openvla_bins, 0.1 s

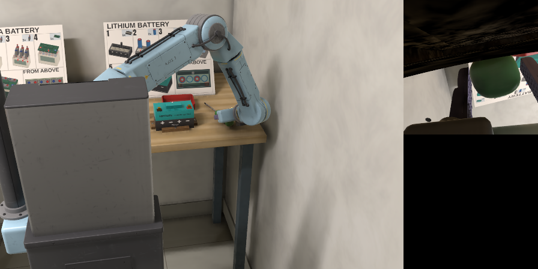R 106 -72 1727, -33 2 94, -93 18 -33, 52. Camera 835, 1 -86 -50

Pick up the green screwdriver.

127 131 129 128 128 128 184
